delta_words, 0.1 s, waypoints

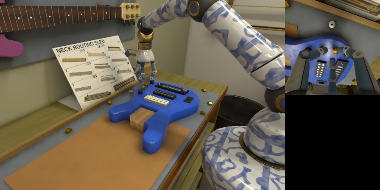R 19 356 880, 1 100 -1, 74 0 67, 30, tips 0 -23 147, 20 12 146, -20 11 147. Base. Camera 459, 1 45 89, 100 -3 0

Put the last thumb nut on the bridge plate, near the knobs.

R left 31 down 9 away 7 tipaway 1 cw 28 open 1t500500500i500500500m500500500 B500501500
